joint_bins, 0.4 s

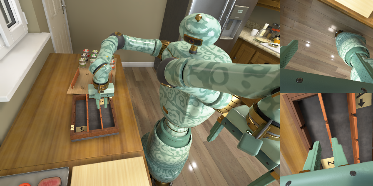R joints 113 12 -98 79 -112 104 -49, 546 -29 113, 0 0 -100, 99 -15 0, 22. L joints 126 -14 64 102 -4 149 18, 348 453 338, 0 0 -100, 0 -100 0, 110. Torso joints 243. Base. Camera 651 509 649, -39 -68 -63, -91 40 13

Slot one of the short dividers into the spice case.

134 187 127 191 125 128 142 59 128 128 128 128 128 128 128 255 128 128 128 128
